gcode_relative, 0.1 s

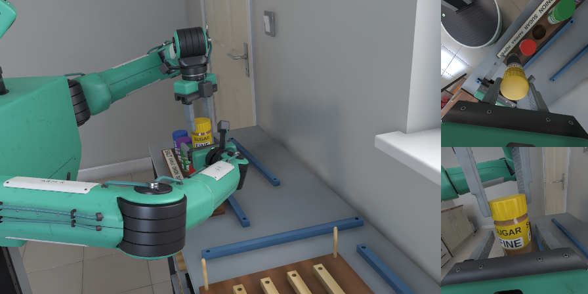R 424 285 200, -53 85 -1, 85 53 -1, 84. L 432 274 265, 1 1 -100, 53 85 1, 52. Base. Camera 698 -781 639, -19 91 -38, 98 17 -9

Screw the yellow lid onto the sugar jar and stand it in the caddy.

T1 G91 G1 X1.2 Y-0.4 Z-0.1 A0.0 B0.0 C0.0 S47.2
T2 G91 G1 X0.0 Y0.0 Z0.0 A0.0 B0.0 C0.0 S42.8
